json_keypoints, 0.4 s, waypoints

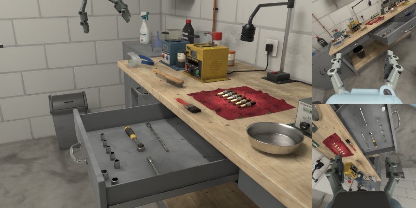R 368 -385 474, 37 -15 -91, -30 91 -28, 104. L 567 352 309, 39 -91 -17, -86 -28 -43, 104. Camera -372 -862 557, 86 38 -35, 40 -92 -1
{"right": {"points": [323.7, -366.2, 583.6, 386.8, -441.5, 490.9, 350.0, -328.1, 456.7]}, "left": {"points": [521.1, 461.2, 329.0, 514.3, 334.8, 281.9, 620.5, 370.0, 335.3]}}

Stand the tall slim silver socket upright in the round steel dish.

{"right": {"points": [323.2, -398.3, 553.0, 349.1, -469.1, 443.6, 342.5, -356.3, 428.4]}, "left": {"points": [521.5, 460.7, 329.4, 514.5, 334.3, 282.4, 620.7, 369.4, 335.8]}}
